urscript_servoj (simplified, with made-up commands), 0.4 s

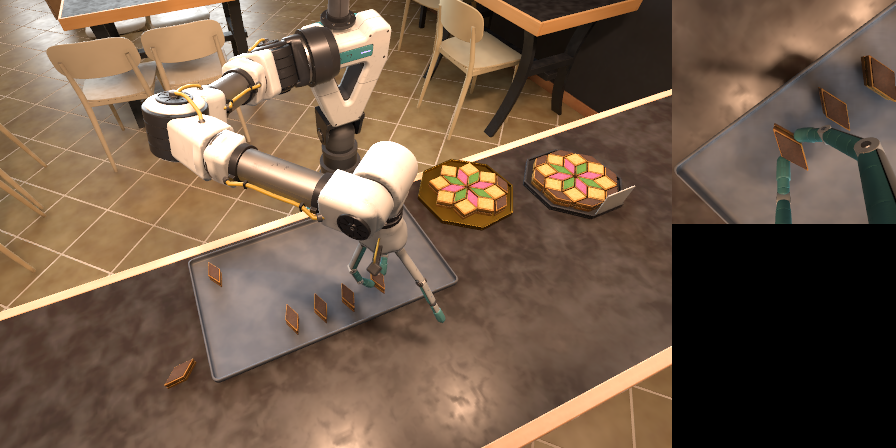R joints 120 45 -109 84 -72 88 15, 607 -209 52, -2 5 -100, -94 -34 0, 105, tips 0 -138 177, 17 9 201, -17 9 201. Torso joints 239. Base. Camera 950 -452 721, -59 26 -77, 44 90 -4
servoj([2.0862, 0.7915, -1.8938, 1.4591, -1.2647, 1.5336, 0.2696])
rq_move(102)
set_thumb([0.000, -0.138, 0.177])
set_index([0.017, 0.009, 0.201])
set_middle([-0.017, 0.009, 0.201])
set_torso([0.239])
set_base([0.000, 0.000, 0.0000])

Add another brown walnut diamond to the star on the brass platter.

servoj([2.0883, 0.6259, -1.8385, 1.4598, -1.2199, 1.5605, 0.0720])
rq_move(124)
set_thumb([0.000, -0.137, 0.178])
set_index([0.015, 0.009, 0.201])
set_middle([-0.014, 0.008, 0.201])
set_base([0.000, 0.000, -0.0002])
